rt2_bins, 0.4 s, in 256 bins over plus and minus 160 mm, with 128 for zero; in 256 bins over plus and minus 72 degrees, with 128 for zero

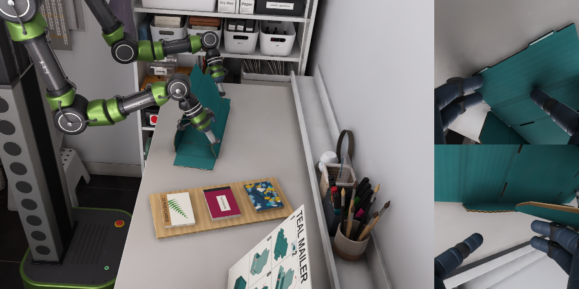R 602 -110 93, 41 51 -75, -34 85 40, 60, tips 0 -39 137, 12 39 139, -12 38 139. L 568 248 13, -19 -16 -97, 72 -69 -3, 60, tips 0 39 137, 12 -38 138, -12 -38 139. Base. Camera 608 -1318 923, 0 81 -59, 100 3 5

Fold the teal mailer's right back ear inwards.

0 167 98 127 135 140 140 133 128 128 128 128 127 127 128 128 128 129 128 128 128 128 128 127 128 128 128 128 127 129 128 128 128 128 128 128
